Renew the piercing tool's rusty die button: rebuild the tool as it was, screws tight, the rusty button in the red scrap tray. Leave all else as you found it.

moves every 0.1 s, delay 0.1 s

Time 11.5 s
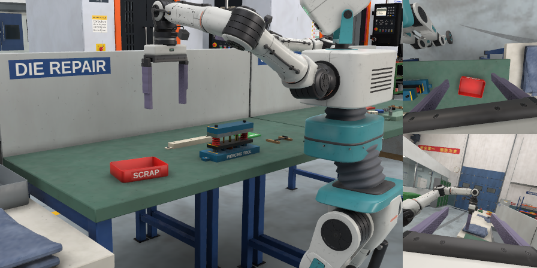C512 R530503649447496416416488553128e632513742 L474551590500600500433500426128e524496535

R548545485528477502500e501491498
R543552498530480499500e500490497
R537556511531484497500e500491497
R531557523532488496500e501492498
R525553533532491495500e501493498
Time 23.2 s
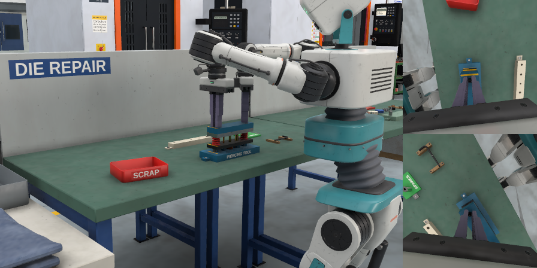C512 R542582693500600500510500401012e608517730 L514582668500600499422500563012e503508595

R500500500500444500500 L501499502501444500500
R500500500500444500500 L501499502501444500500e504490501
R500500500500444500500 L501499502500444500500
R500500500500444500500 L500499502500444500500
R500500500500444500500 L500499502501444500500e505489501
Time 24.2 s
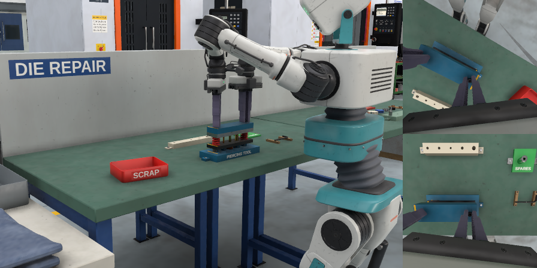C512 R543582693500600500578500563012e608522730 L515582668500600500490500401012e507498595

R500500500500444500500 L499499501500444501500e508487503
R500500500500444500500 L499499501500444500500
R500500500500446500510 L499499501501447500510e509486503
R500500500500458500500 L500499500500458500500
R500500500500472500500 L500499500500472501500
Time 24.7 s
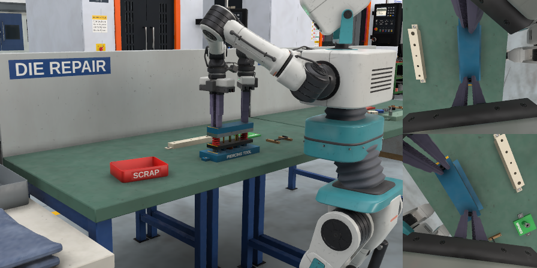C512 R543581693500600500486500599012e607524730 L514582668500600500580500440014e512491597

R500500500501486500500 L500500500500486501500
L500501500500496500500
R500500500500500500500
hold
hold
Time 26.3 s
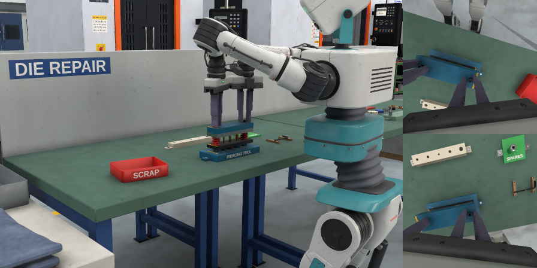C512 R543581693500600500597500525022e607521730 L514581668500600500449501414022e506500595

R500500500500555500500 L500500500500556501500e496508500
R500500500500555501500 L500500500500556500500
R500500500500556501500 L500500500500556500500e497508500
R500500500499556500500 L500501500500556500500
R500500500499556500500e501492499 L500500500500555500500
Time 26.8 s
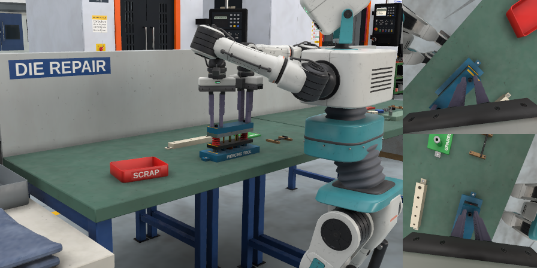C512 R543582693500600500568500427022e608519730 L514581668500600500400500503022e504505594

R500500500500556500500 L500500500500555500500e498506501
R500500500500556500500 L500500500500556501500
R500500500500555500500 L500500500500556501500
R500500500500555500500 L500500500500556500500e498506500
R500500500500556500500 L500500500500556500500
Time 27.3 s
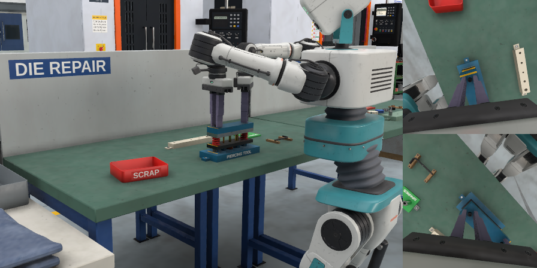C512 R543582693500600500468500405022e609515730 L514581669500600500455500589022e503510595

R500500500500556500500 L500500500500556500500e499505500
R500499500500556500500 L500500500500555500500
R500499500500556500500 L500500500500555500500
R500500500500556500500 L500500500500556500500e498506499
R500500500500555500500 L500500500500556500500
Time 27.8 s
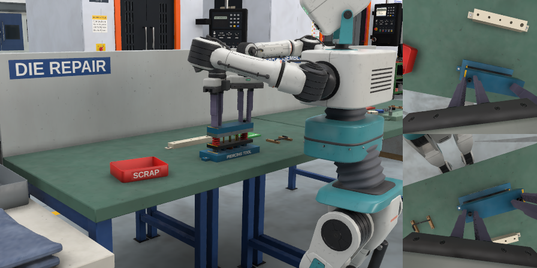C512 R543581693500600500401500483022e609512729 L514581668500600500557500582022e502513595

R500500500500553499486 L500500500500553500486e499503500
R500500500500542499500 L500500500500541500500
R500500500500528500500 L500500500500526500500
R500500500500514501500 L500501500500512500500
hold
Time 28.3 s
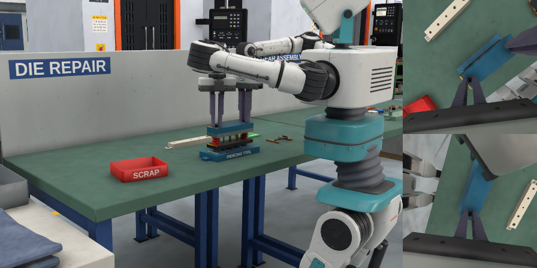C512 R543581693500600500422500563012e609508727 L514581668500600500599500512012e501515595

R500500500500500500500
R500500500500500500504 L500500501500500500496
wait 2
R500500500500476500500 L501500501501476500500
R500500500500452500500 L501500501501452500500e501495498
R500500500500445500500 L501500501500445500500
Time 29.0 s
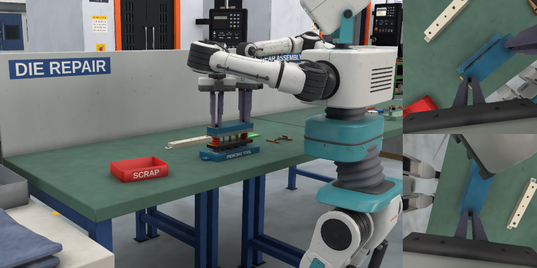C512 R543581693500600500416500554012e609509728 L514581668500600500597501524011e501515595

R500500500500445500500 L501500501500444499500e502493500
R500500500500444500500 L501500501501444500500
R500500500500444500500 L501500501500444500500
R500500500500444500500 L501500501500444500500e502492500
R500500500500444500500 L501500501501444500500
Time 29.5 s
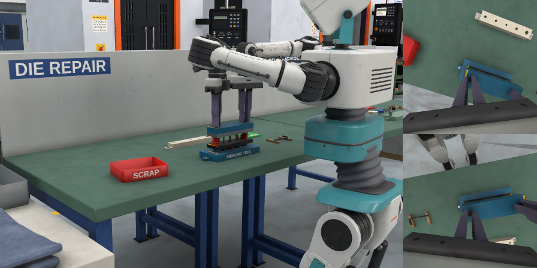C512 R542581693500600500412500452012e609513729 L514581668500600499526501596011e502512595

R500500500500444500500 L501500501501444500500
R500500500500444500500 L501500501501444499500e502493500
R500500500500445500500 L501500501500443499500
R500500500500445500500 L501500501500443500500e503491501
R500500500500444500500 L501500501500444500500
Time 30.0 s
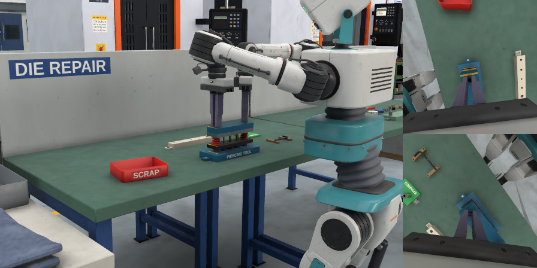C512 R542581693500600500500500400012e608517730 L514581668500600500428500569011e503508594

R500500500500444500500 L501500501501444500500e503492500
R500500500500444500500 L501500501501444500500
R500500500500444500500 L501500501500444500500e504491501
R500500500500444500500 L500500501500444499500
R500500500500444500500e499500500 L500500501501444500500e505490501
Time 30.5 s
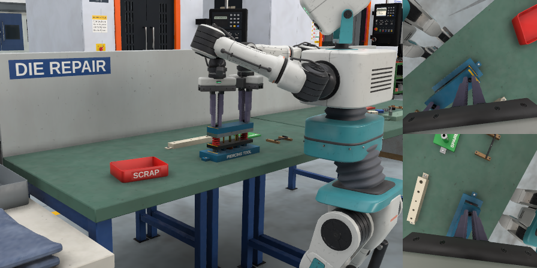C512 R542581693500600500588500452012e608520730 L514581668500600500405500469011e505503595

R500500500500444500500 L500500501501444500500
R500500500500444500500 L500500501500444500500e505489502
R500500500500445500500 L500500501500444500500
R500500500500445500500 L500500501501444500500e506489502
R500500500500444500500 L500500501501444500500
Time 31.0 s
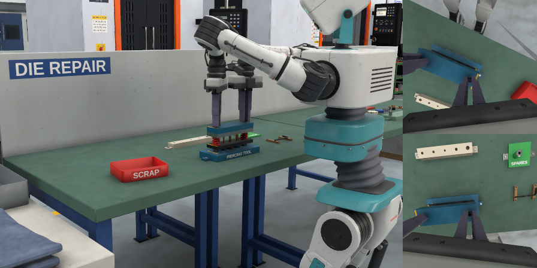C512 R543581693500600500584500554012e607521730 L514581668500600500482500402011e507498595

R500500500500444500500 L500500501501445500500e507488502
R500500500500444500500 L500500501500445500500
R500500500500446500510 L500500501500446500511e508488503
R500500500500458500500 L500500501501458500500
R500500500500472500500 L500500501501473500500
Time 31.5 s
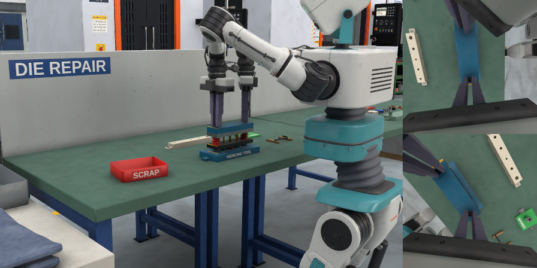C512 R543581693500600500493500600012e607523730 L514581668500600500577500436011e511491597

R500500500500486500500 L500500501500486500500
hold
hold
hold
hold
R500500500500524500500 L500500500500524500500e497504498
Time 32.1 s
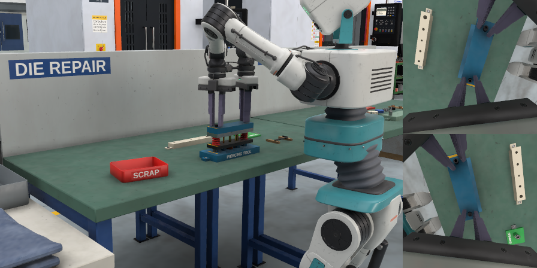C512 R543581693500600500468500595022e607524730 L514581669500600500591500458022e512490597

R500500500500548500500 L500500500500548500500
R500500500500555500500 L500501499500555500500e492512496
R500500500500555500500 L500500499500555500500
R500500500500556500500 L500500500500556500500e493511497
R500500501500556500500 L500500500500556500500
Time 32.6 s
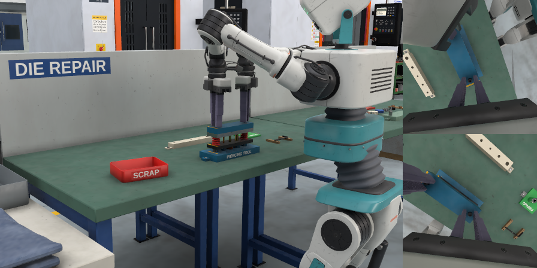C512 R543581693500600500544500590022e607523730 L514581668500600500534500406022e509495596

R500500501500556500500 L500500500500556500500
R500500500500556500500 L500500500500555500500e495510499
R500500499500556500500 L500500500500555500500
R500500499500555500500 L500500501500556500500e496509500
R500500500500555500500e502493500 L500501500500556500500
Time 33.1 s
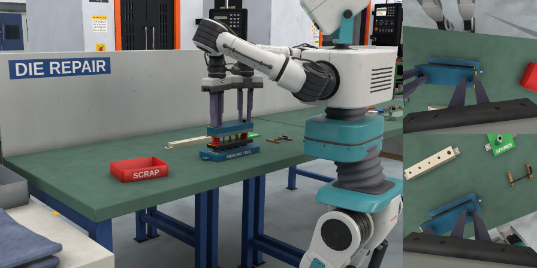C512 R543581693500600500600500503022e607521730 L514581668500600500434500425022e506501595

R500500500500556500500 L500500500500556500500
R500500500500556501500 L500500500500556500500e497507500
R500500500500556501500 L500500500500555501500
R500500500500556500500 L500500500500555501500
R500500500500556500500 L500500500500556500500e498507501
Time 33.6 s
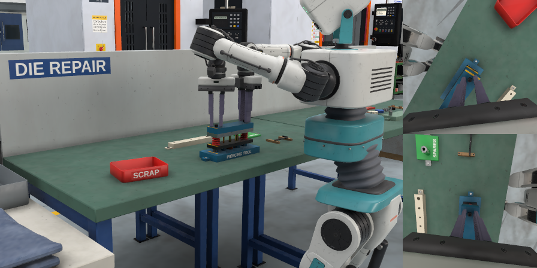C512 R543581693500600500551500414022e608518730 L514581668500600500402500522022e504506595

R499500500500556500500 L500500500500556500500
R500500500500555500500 L500500500500556500500
R500500500500555500500 L500500500500556500500e498506500
R500500500500556500500 L500500500500555500500
R500500500500556500500 L500500500500556500500
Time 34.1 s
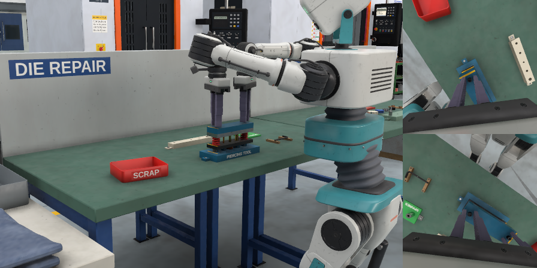C512 R542581693500600500449500414022e608515729 L514581668500600500473500596022e502510595

R500500500500556500500 L500501500500556500500e499505500
R500500500500556500500e502489498 L500501500500555500500
R500500500500556500500 L500499500500556500500
R500499500500555500500 L500499500500556500500
R500500500500553500485 L499501500500553500485e499505499
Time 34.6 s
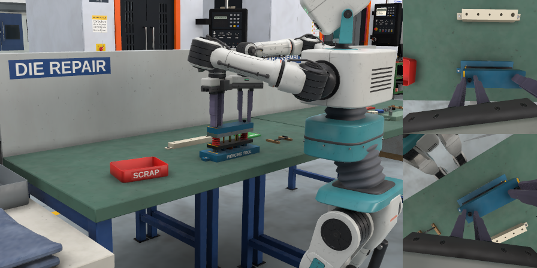C512 R542581693500600500400500504022e609510728 L514581669500600500572500570022e502513595

R500500500500542500500 L500500500501542500500
R500500500500528500500 L501500500500528500500
R500500500500514500500 L500500500500514500500
hold
hold
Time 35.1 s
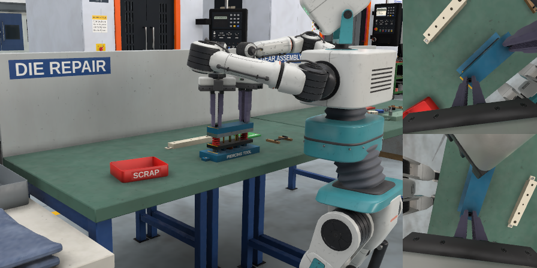C512 R542581693500600500425500566012e609508727 L514581668500600500600500509012e501516595

hold
hold
R500500500500476500504 L500500500500476500500
R500500500500453500500 L500500500500453500500e501495500
R500500501500445500500 L501500500500445500500
R500500501500444500500 L501500501500444500500e502492500
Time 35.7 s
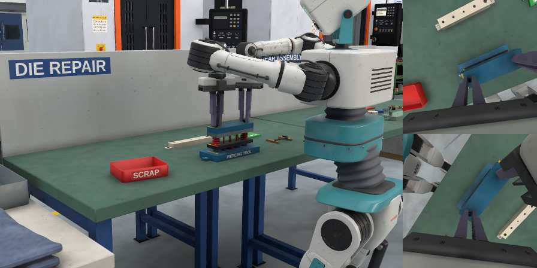C512 R542581693500600500403500525011e609509728 L514581668500600500585500553012e501515594

R500500501500445500500 L501500501500444499500
R500500501500445500500 L501500501500445499500
R500500500500444500500 L501500501500445500500e502493500
R500500500500444500500 L501500501500444500500
R500500500500444500500 L501500501500444500500e502492500
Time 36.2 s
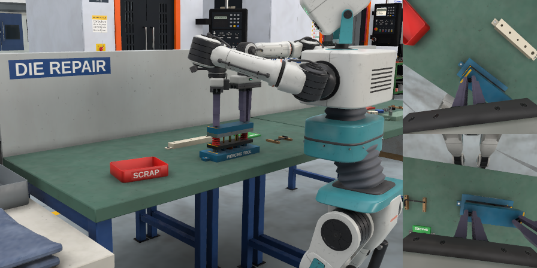C512 R543581693500600500432500427012e609514729 L514581668500600500494500600012e502511595

R500500500500444500500 L501500501500444500500
R500500500500444500500 L501500501500444500500e503491500
R500500500500444500500 L501500501501444500500
R500500500500444500500 L501500501501445500500
R500500500500444500500 L501500501500445500500e503492500
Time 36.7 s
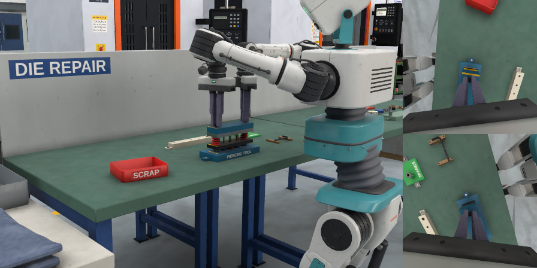C512 R543581693500600500532500405012e608518730 L514581668500600500409500542012e503507594

R500500500500444500500 L501500501500444500500
R500500500500445500500 L501500501501444500500e504490501
R500500500500445500500 L500500501501444500500
R500500500500444500500 L500500501501444500500
R500500500500444500500 L500500501500444500500e505490501
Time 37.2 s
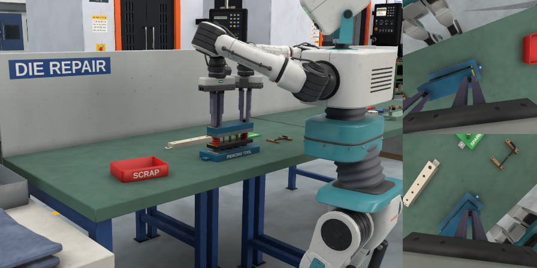C512 R543581693500600500598500482012e608520730 L514581668500600500420500440012e505502595

R500500500500444500500 L500500501500445500500
R500500500500444500500 L500500501501445500500e505489501
R500500500500444499500 L500500501501444500500
R501500500500444499500 L500500501500444500500e506489502
R501500500500444500500 L500500501500444500500
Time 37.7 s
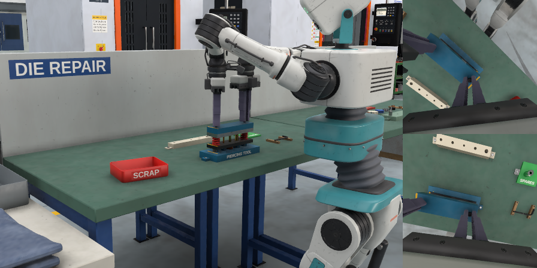C512 R542581693500600500562500578012e607523730 L514581668500600500514500401012e508497595

R501500500500444500500 L500500501501444500500e508487502
R501500500500447499511 L500500501501447500510
R501500500500459499500 L500500501500458500500
R501500500500472500500 L500500501500472500500
R500500500500486500500 L500500501500486501500
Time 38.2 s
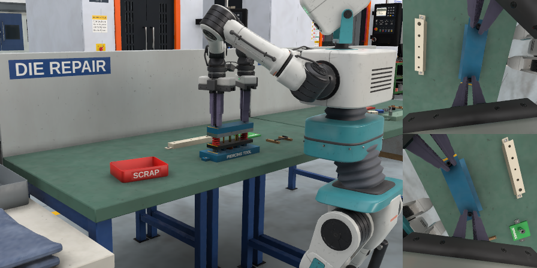C512 R543581693500600500475500597023e607524730 L514581668500600500587500452012e512491597

R500500501500496500500
L500501499500500500500
R500500500
hold
hold
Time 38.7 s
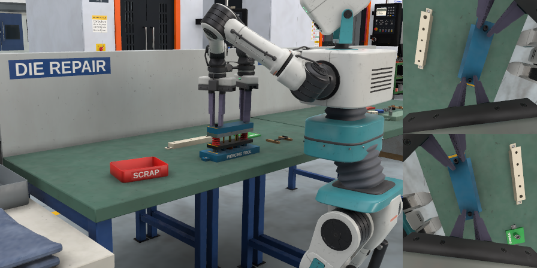C512 R543581693500600500468500595023e607524730 L514581668500600500591500458022e512490597

hold
R500500500500524500500 L500500500500524500500e498503499
R500500500500548500500 L500500500500548500500
R500500500500555500500e501494500 L500500500500555500500
R500500500500555500500 L499500500500555500500
R500500500500556500500 L500500500500556500500e494511498
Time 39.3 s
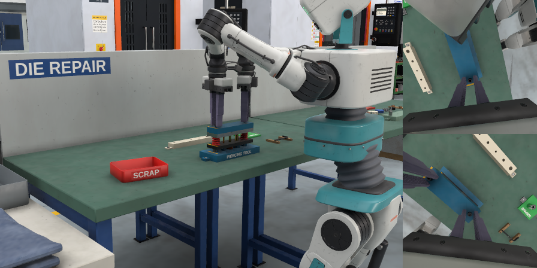C512 R543581693500600500534500594023e607523730 L514581669500600500544500410022e510494596

R500500500500556500500 L500500500500556500500
R500500500500556500500 L500500500500556500500e495509499
R500500499500556500500 L500500500500556500500
R500500499500556500500 L500500500500555500500
R500500500500555500500 L500500500500555500500e496509500
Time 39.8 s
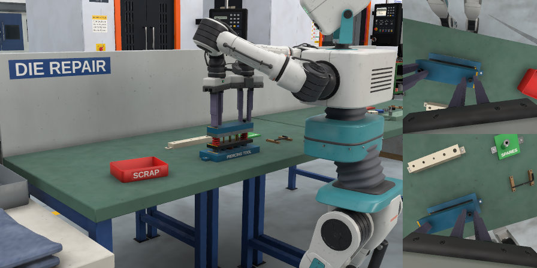C512 R543581693500600500599500514023e607521730 L514581669500600500442501418022e506500595

R499500501500555500500 L500500500500556500500
R500500501500556501500 L500500500500556501500
R500500500500556501500 L500500500500556501500e497507500
R500500499500556500500 L500500500500556500500
R500500500499556500500e501492499 L500500500500556500500e498507500
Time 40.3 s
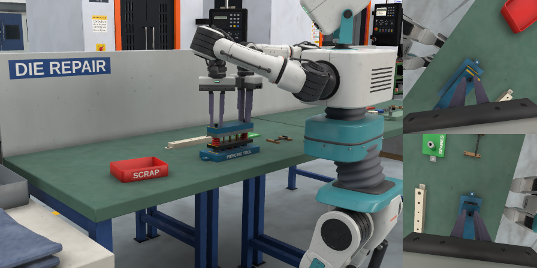C512 R542581693500600500560500420023e608519730 L514581668500600500401500512022e504505594

R500500500500556500500 L500501500500555500500
R500499500500556500500 L500500500500555500500
R500500500500555500500 L500500500500556500500e498506500
R500500500500555500500 L500500500500556501500
R500500500500556500500 L500500500500556501500e498506500
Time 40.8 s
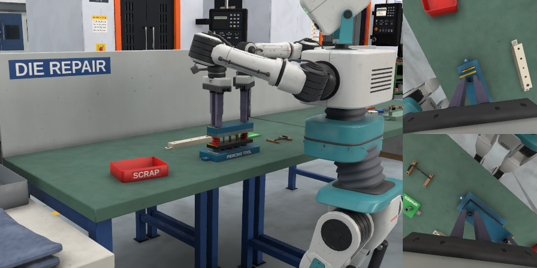C512 R542581693500600500458500409023e608515729 L514581668500600500463500593022e503510594

R500500500500556500500 L500500500500556500500
R500500500500556500500 L500500500500555500500e499504500
R500500500500556500500 L500501500500555500500
R500500500500556500500 L500499500500556500500
R500500500500555500500 L500500500500556500500e499504500
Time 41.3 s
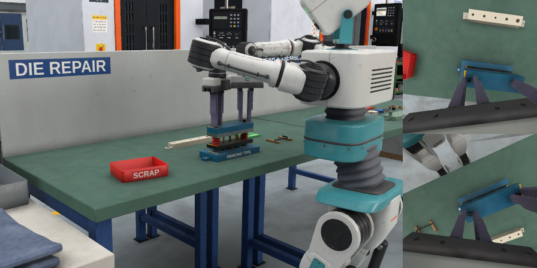C512 R543581693500600500400500494023e609512729 L514581669500600500564500577022e502513595

R500500500500553500485 L500501500500554500486
R500500500500542500500 L500500500500542500500
R500500500500528500500 L500500500500527500500
R500500500500514499500 L500500500500514500500
R500500500
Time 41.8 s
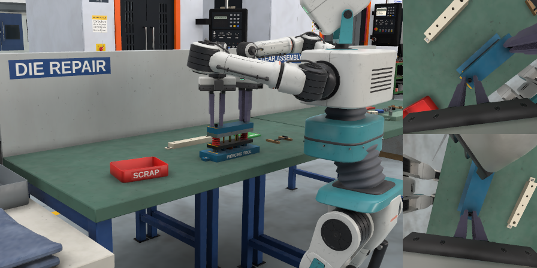C512 R543581693500600500424500565012e609508728 L514581668500600500599500511014e501516595

hold
hold
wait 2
R500500500500476500500 L501500500500476500500e501495500
R500500500500453500500 L501500500500452499500
R500500500500445500500 L501500500500445499500e501495499
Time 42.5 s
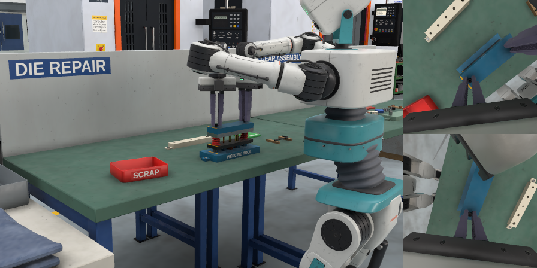C512 R543581693500600500416500554012e609509728 L514581668499600500597501524012e501515595

R500500500500444500500 L501500500500444500500
R500500500499444500500 L501500500500444500500e502493500
R500500500499445500500 L501500500500444500500
R500500500500445500500 L501500501500444500500e502493500
R500500500500444500500 L501500501500444499500
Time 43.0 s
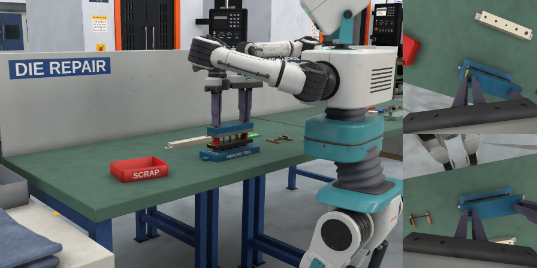C512 R542581693500600500412500452012e609514729 L514581668499600500526501597012e502512595

R500500500500444500500 L501500501501444499500e502493500
R500500500500444500500 L501500501501444500500
R500500500500444500500 L501500501500444500500
R500500500500444500500 L501500501500444500500e503492501
R500500500499444500500 L501500501500444500500
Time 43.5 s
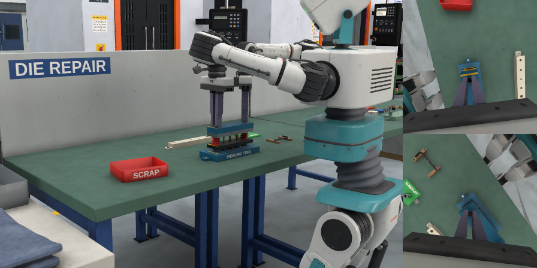C512 R542581693500600500500500400012e608517730 L514581668500600500428500569012e503509594

R500500500500444500500e500502500 L501500502501444500500e503491500
R500500500500445500500 L501500502501444500500
R500500500500445500500 L501500502501445500500e503491501
R500500500500444500500 L500500502500445499500
R500500500500444500500 L500500502501444500500e504491501
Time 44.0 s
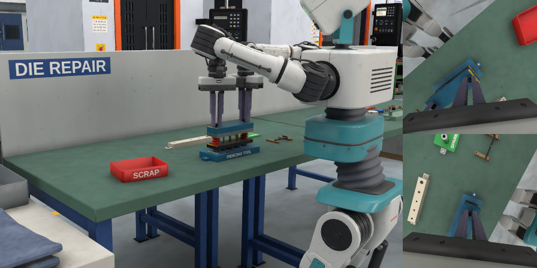C512 R542581693500600500588500452012e608519730 L514581668500600500405500469012e505504595

R500500500500444499500 L500500502501444500500
R500500500500444499500 L500500501501444500500e505489501
R500500500500444500500 L500500501500444500500
R500500500500444500500 L500500501500444500500e506489502
R500500500500444500500 L500500501501444500500
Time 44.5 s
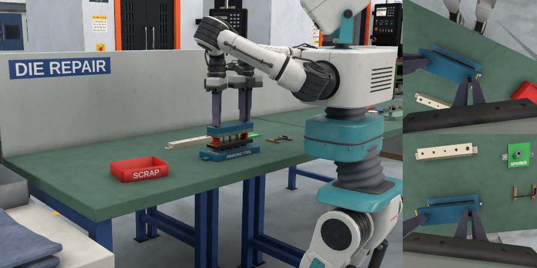C512 R543581693500600500584500555012e607522730 L514581668500600499482499402012e507498595

R500500500500444500500 L500500501501444500500e507488502
R500500500500445500500 L500500501500444500500
R500500500500447500511 L500500501500447500510
R500500500500458500500 L500500501500459500500e507490502
R500500500500472500500 L500500500501472500500
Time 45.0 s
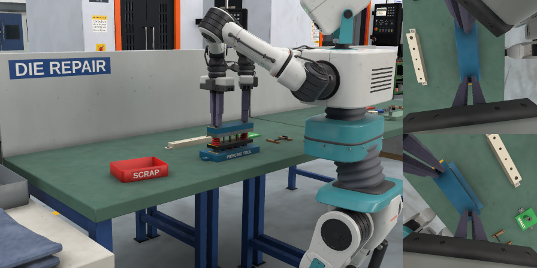C512 R543581693500600500494500600012e607524730 L514581668500600500577500436012e511492597

R500500500500486500500 L500500500501486500500
L500500500500496500500
hold
R500500500500500500500
R500500500
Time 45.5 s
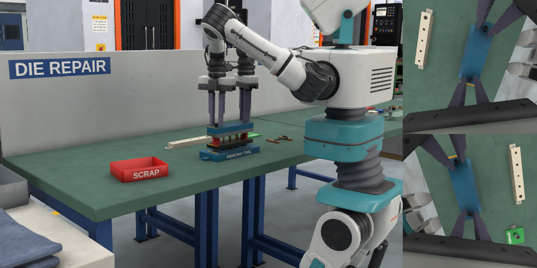C512 R543581693500600500468500595023e607524730 L514581668500600500591500458022e512490597

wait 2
R500500500500524500500 L500500500500524500500
R500500500500548500500 L500500500500548500500e493510497
R500500500500555500500 L500500500500555500500
R500500500500555500500 L500500500500555500500
R500500500500556500500 L500500500500556500500e493511498
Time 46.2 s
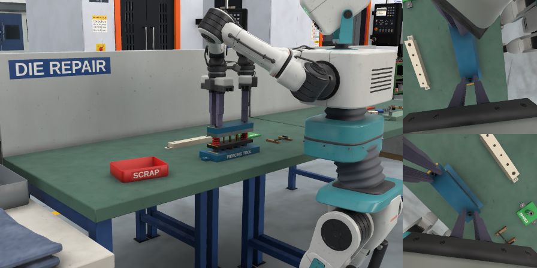C512 R543581693500600500524500597023e607523730 L514581669500600500554500416022e510494596

R500500500500556500500 L500500500500556500500
R500500500500556500500 L500500500500556500500
R500500500499556500500e502494500 L500501500500555500500e496509499
R500500500499556500500 L500500500500555500500
R500500500500556500500 L500500500500556501500
